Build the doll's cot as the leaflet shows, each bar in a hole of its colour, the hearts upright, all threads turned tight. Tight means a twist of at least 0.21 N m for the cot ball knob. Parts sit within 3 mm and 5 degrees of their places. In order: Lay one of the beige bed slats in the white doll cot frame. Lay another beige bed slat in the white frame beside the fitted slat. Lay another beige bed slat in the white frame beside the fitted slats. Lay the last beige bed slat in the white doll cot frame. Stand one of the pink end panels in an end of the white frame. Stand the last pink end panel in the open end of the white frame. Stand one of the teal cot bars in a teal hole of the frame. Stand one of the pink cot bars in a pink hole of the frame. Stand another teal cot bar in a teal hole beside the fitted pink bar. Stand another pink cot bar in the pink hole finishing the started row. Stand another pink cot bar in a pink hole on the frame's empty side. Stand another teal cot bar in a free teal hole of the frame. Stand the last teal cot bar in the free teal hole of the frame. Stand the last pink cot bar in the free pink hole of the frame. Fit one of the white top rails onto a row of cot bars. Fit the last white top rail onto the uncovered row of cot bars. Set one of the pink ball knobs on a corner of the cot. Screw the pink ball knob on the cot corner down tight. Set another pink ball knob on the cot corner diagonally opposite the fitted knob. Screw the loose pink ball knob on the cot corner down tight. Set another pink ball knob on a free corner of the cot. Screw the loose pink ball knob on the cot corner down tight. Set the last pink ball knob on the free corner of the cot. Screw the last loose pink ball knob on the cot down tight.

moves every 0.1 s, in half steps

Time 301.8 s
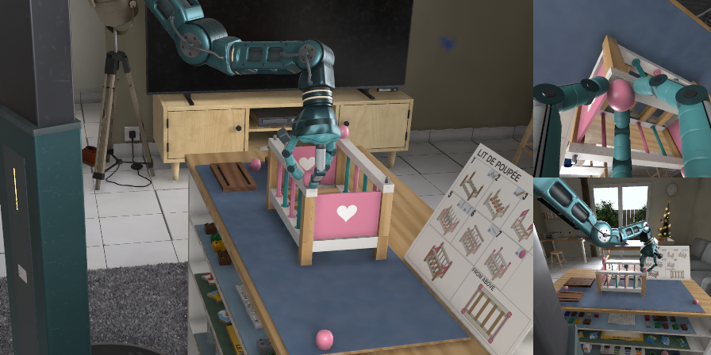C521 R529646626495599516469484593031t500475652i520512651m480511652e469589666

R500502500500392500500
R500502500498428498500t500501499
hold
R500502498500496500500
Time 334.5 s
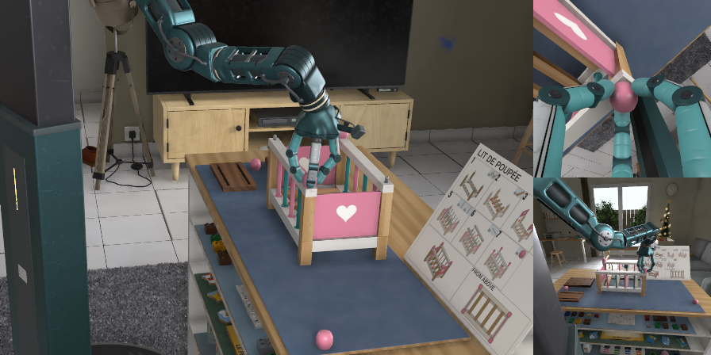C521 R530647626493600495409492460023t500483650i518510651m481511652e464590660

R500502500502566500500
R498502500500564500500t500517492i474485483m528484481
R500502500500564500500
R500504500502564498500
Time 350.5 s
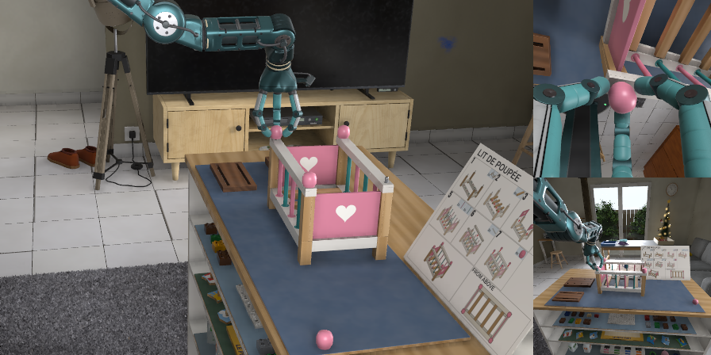C521 R513646700502598478500478402031t500476652i520512651m479512652e449580681

R500502500498394502500
R500502498500394502500
R500502498500392500500
R500502498500394500500
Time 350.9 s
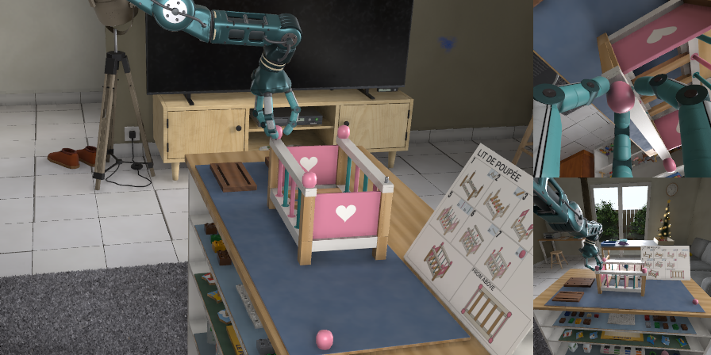C521 R513646699519597486577476440032t500476652i520512651m479512652e453573683

R500502498500394500500
R502502498500394500500
R502504498500394500500
R503502497500394500500t500501500
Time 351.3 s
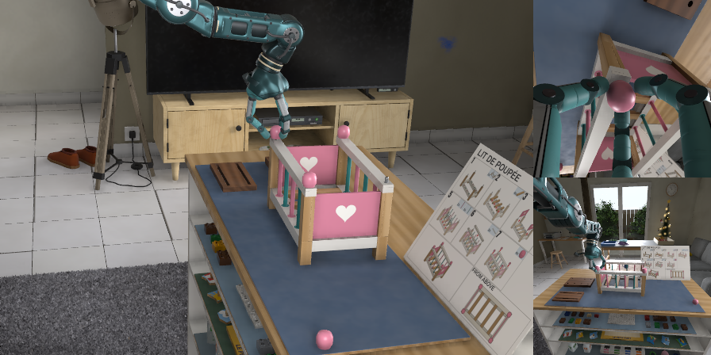C521 R513646699523597504596476513032t500475652i520512651m479512652e454570684

R503502497500394500500t500502499
R504502499500392500500
R504504501500392500500
R504504501498394500500
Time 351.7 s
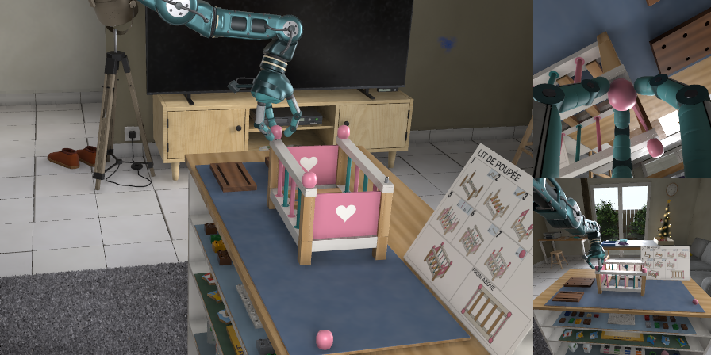C521 R513646699513597520557476579031t500476651i521512651m479512652e454571685

R504502501500394498500
R504502501500394500500
R504504501500394500500
R504504501500392500500
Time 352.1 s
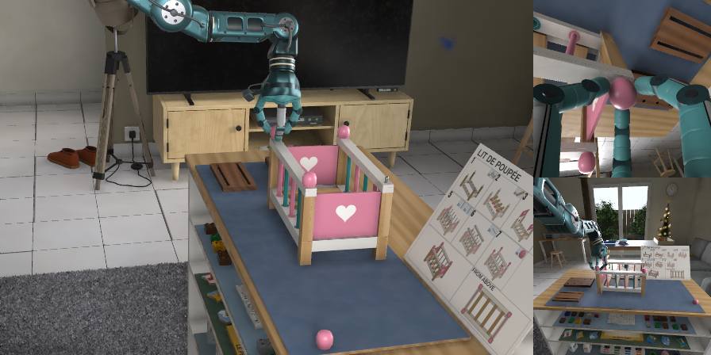C521 R513646699495597523483476596032t500476651i521512652m479512652e451576685

R502504502500394498500t500501500
R502502502500394498500i499499499
R503502503500394500500t500499500
R502502502500394500500t500499500i498499499
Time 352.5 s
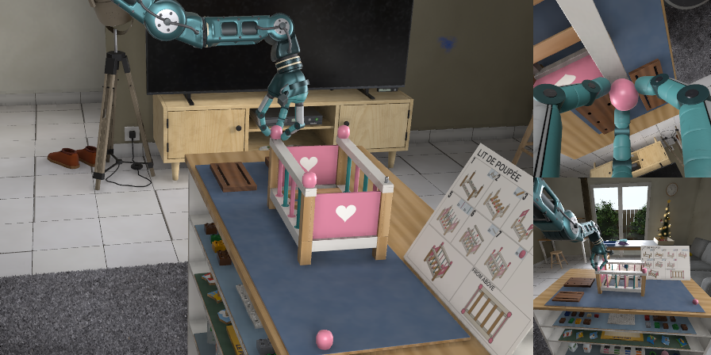C521 R513646699480597513420476555031t500477651i521512651m479512652e447580684

R502504502500392500500
R502504502500400500500
R502502502500438500500i498499499
R502502500502478500500
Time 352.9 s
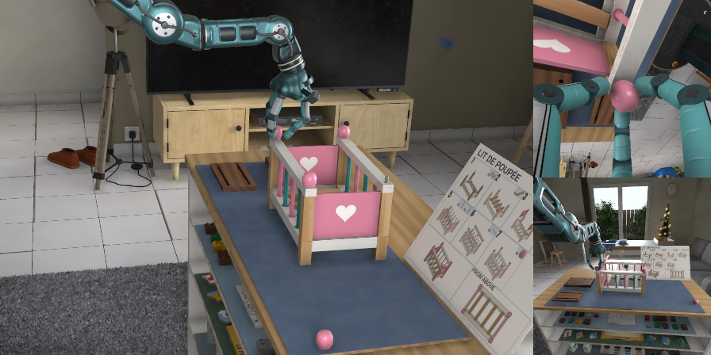C521 R514646699476597498403476493032t500476651i521512651m479512652e447582683

hold
R500502500500500500500i498499499
Rt500499501i502501501m502499500
Rt500502501i503502501m503498500
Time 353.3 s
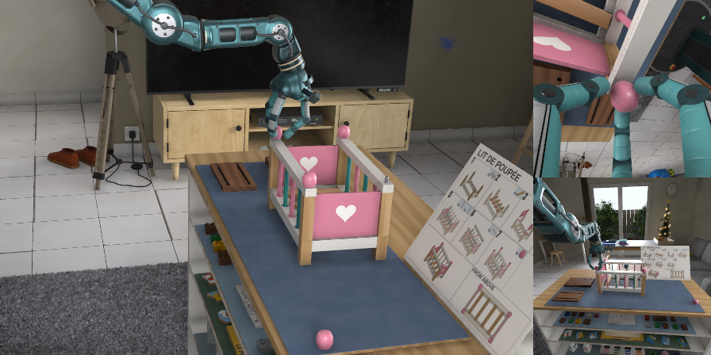C521 R514646699476597498403476492031t500476651i521512651m479512652e446582683

Rt500502501m503498500
Rt500503501i502501501m501500500
Rt500499500i500500501
Rt500502499i495497499m505497498
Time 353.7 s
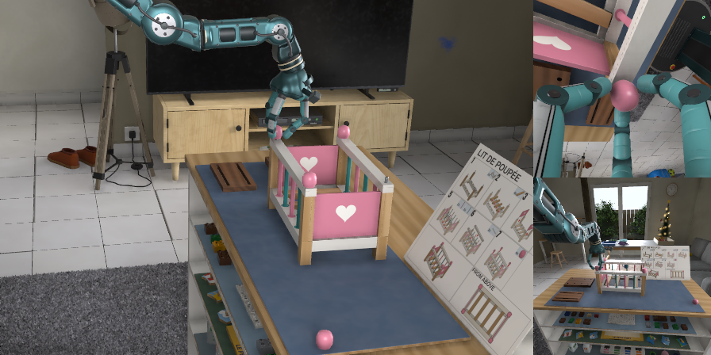C521 R514646699476597498403476492031t500478652i523514652m481511652e446582683

Rt500506497i490494496m510494495
Rt500509496i488493494m513492493
Rt500506497i491495496m511494495
R502502500t500504498i494497497m508495496
R502502500500506500500t500503499
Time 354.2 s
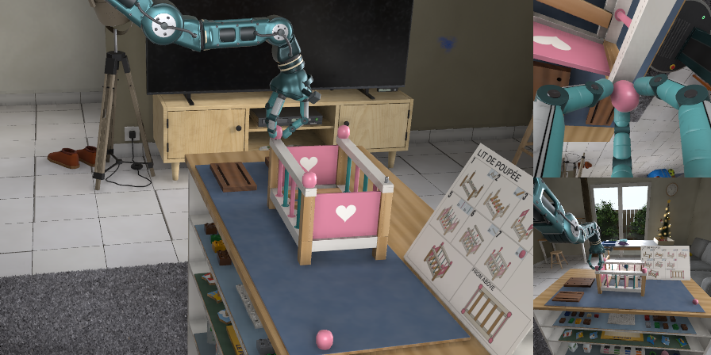C521 R513646699476597498403476492026t500480651i520512651m482510651e446582683

R500502498500534500500
R497502497500566500500
R497502497500592500500
R497502497500608502500
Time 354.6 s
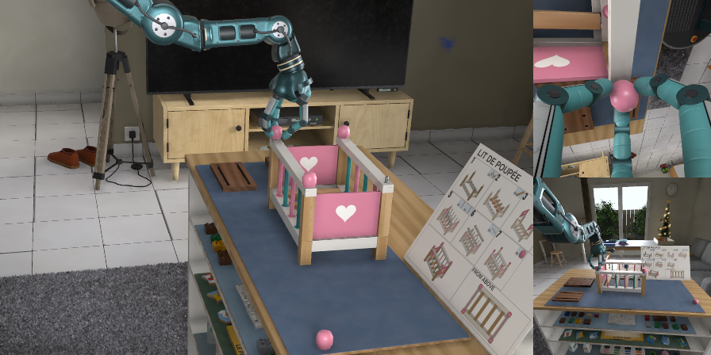C521 R513646699478597508409476534026t500479651i520512651m482510651e446582683

R495502497500614502500
R496502499500616500500t500507497i492496497m510495496
R496502499498616500500t500508497i491495497m511494495
R494502501500616502500i491495496m511493494
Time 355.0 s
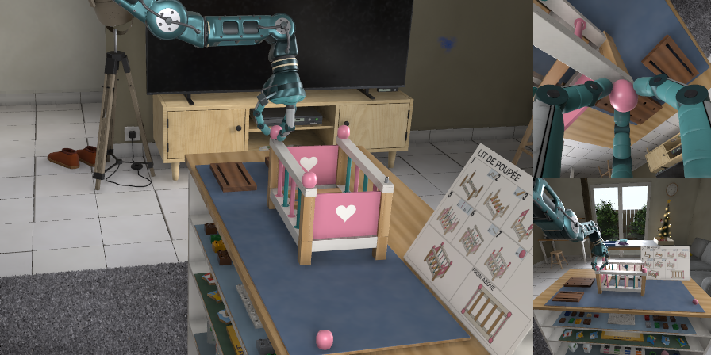C521 R513646699492597523467476591025t500479651i520511651m483510651e449579685

R495502503500616500500
R497502503500616500500
R497502505500616502500
R497502507502616502500
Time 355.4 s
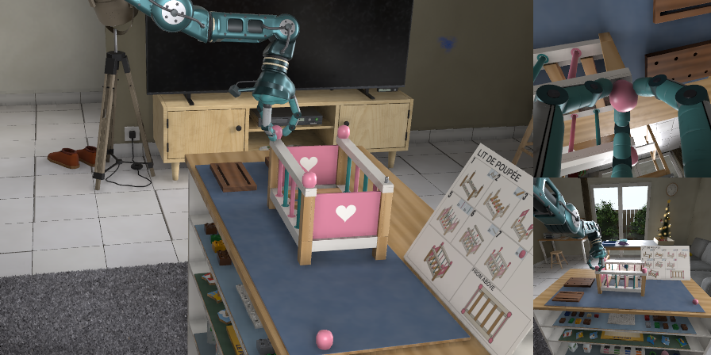C521 R513646699512597520549476584025t500479651i519511651m483510651e452574685

R497502507502616500500
R499502506502616500500
R502502508502616500500
R502502508502616500500
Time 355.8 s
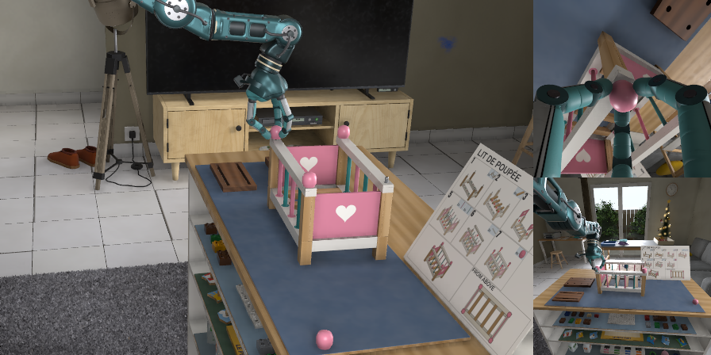C521 R512646699523597506593476527025t500479651i519511651m483510651e453573684

R504502507502616500500
R506502507502614500500
R506502507502616500500
R507502505502616500500
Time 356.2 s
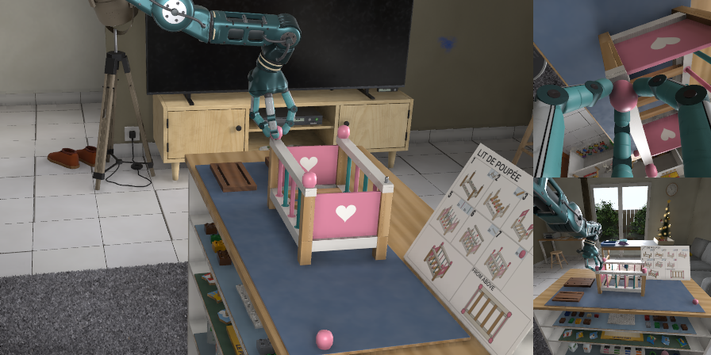C521 R512646699518597484575476438025t500480651i519511651m483510651e452575683

R507502505500616498500t500508496i492495497m511492494
R507502503500616498500
R507502503500616498500m511492494
R508502500500616500500t500508497m511492494
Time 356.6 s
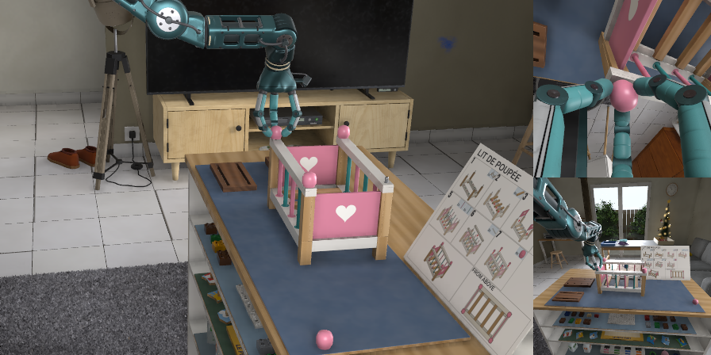C521 R512646700500597476500476403025t500480651i519511651m483510651e449579682

R506504499500616500500m511492494
R505504497500616498500m511492494
R505502497500616498500i492495496m511492494
R503502497500608498500i492495496m511492494
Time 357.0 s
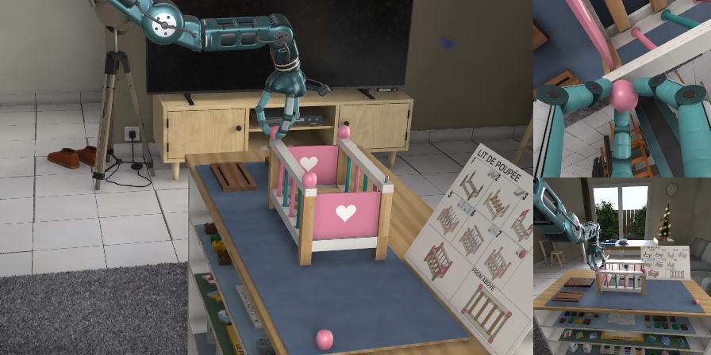C521 R513647700481597485426476437025t500480651i519511651m483510651e447582682

R502504500500568500500i492495496m511492494
R502502500500524500500i492495496m511492494
Rt500506497i494496497m509493495
Rt500505498i495496498m508494496
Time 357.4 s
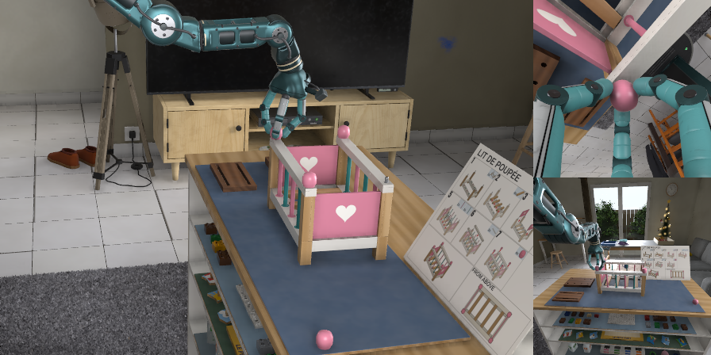C521 R513647700478597491410476462025t500480651i520511651m483510651e446582682

Rt500504498i496497498m506495497
R500502500500496500500t500502499i498499499m502498499
R500502500500484500500t500499500i500500499m499500500
R500504500500446502500t500499500i501500500
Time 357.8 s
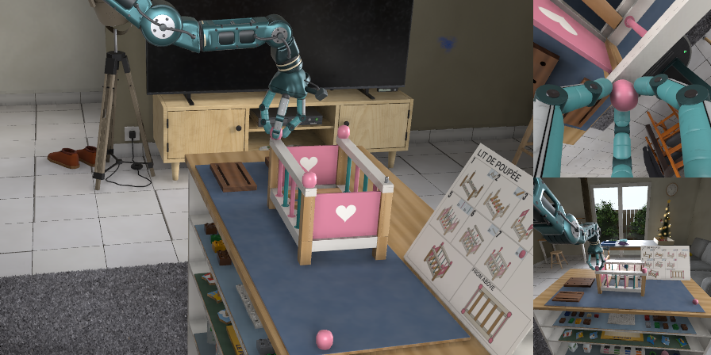C521 R513646700479597490412477458027t500479651i520512651m482511652e446583682

R498504500498408502500t500498500i501501500m499501500
R496502501500392500500
R498502502502388500500
R498502500500386500500i499499500
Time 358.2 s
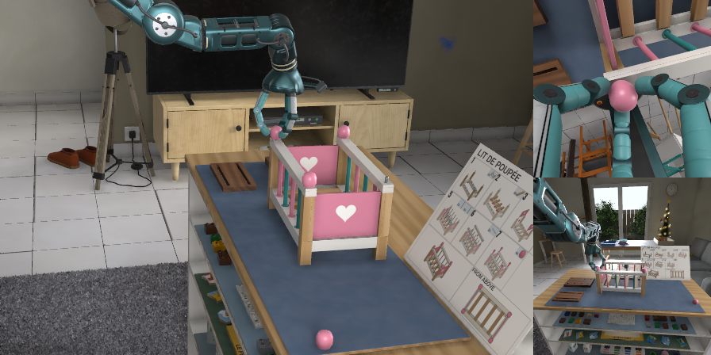C521 R513647700489597478455476414030t500477651i521512651m480511652e447581682

R498502500500386500500
R498502500500388500500
R500502498500388500500
R500502498500388502500
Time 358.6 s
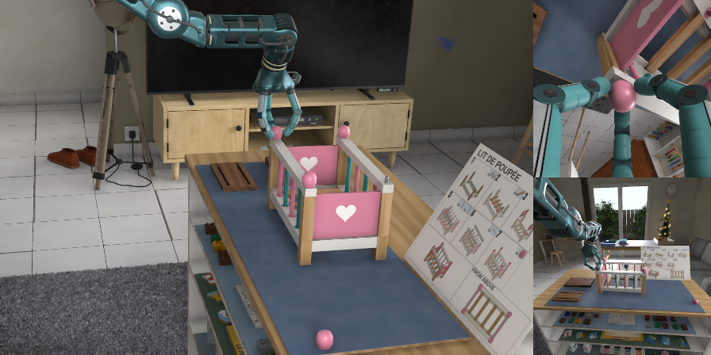C521 R513647699512597478545475414030t500477651i520512651m480511652e450578682

R500502498500388502500
R500502498500388500500
R500502498500388500500
R502502498500388500500
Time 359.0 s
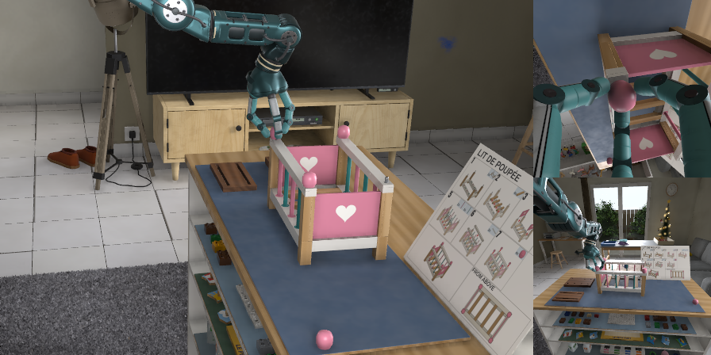C521 R513646699524597494594476476030t500476651i520512651m480511652e453573683

R502502498500388500500
R502502500498386500500
R504502499498386500500
R504502499500388500500
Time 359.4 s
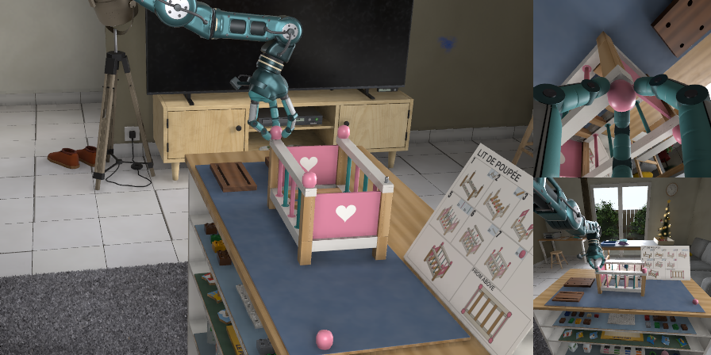C521 R513646699520597514580476555030t500476651i520512651m480511652e453572685

R504502499500388500500
R504502501500388500500t500501500
R504502501500388500500
R502504502498388500500
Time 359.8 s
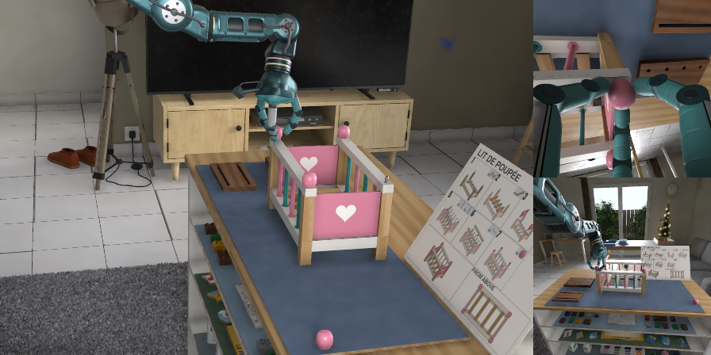C521 R513646699503597524512475596030t500476652i520512651m480511652e451575685

R502504502500388498500t500502499
R503504503500386500500
R502502502500388500500
R503502503500388500500
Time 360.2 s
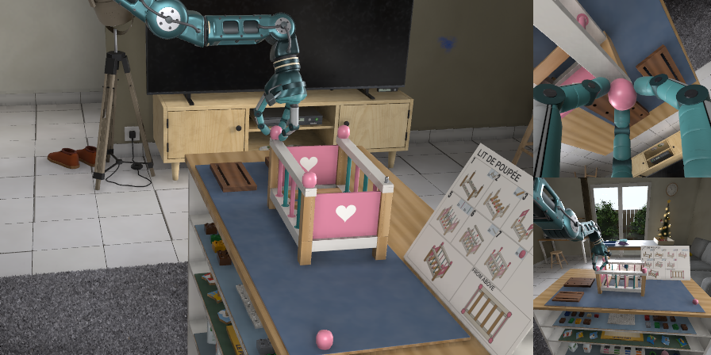C521 R513646699484597518436476573030t500477651i520512651m480511652e448579684

R503504503500388500500
R501502504500388500500
R500502502502396498500
R502504500502434498500
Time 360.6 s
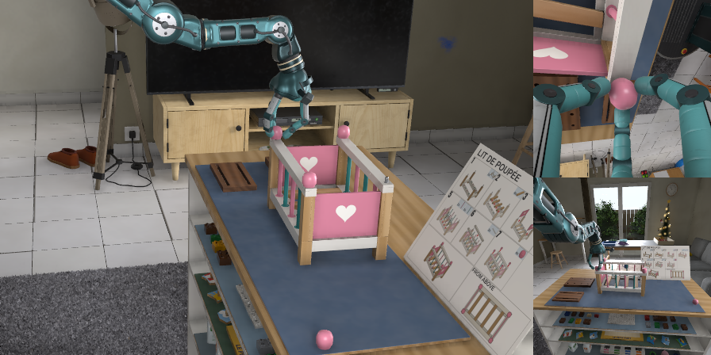C521 R513646700476597500403476503030t500477651i521512651m480511652e446582683

hold
R500502500500496500500t500499500
hold
hold
